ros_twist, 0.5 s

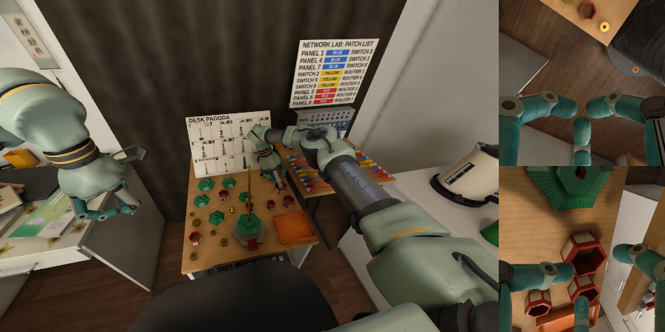R 601 -275 59, -22 -34 -91, -48 -78 40, 55, tips 0 -18 133, 38 22 147, -39 22 147. L 392 206 287, 0 0 -100, -50 -87 0, 11, tips 0 14 132, 12 -7 132, -12 -7 132. Base. Camera 109 -20 613, 73 -18 -66, -24 -97 0

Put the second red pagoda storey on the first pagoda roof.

right_twist: {linear: {x: -0.005, y: -0.005, z: -0.021}, angular: {x: -0.02, y: 0.01, z: 0.01}}
right_gripper: {position: 0.055}
right_thumb: {thumb_x: 0.000, thumb_y: 0.000, thumb_z: 0.000}
right_index: {index_x: 0.000, index_y: 0.000, index_z: 0.000}
right_middle: {middle_x: 0.000, middle_y: 0.000, middle_z: 0.000}
left_twist: {linear: {x: 0.000, y: 0.000, z: 0.000}, angular: {x: 0.00, y: 0.00, z: 0.00}}
left_gripper: {position: 0.011}
left_thumb: {thumb_x: 0.000, thumb_y: 0.000, thumb_z: 0.000}
left_index: {index_x: 0.000, index_y: 0.000, index_z: 0.000}
left_middle: {middle_x: 0.000, middle_y: 0.000, middle_z: 0.000}
cmd_vel: {linear: {x: 0.000, y: 0.000}, angular: {z: 0.000}}
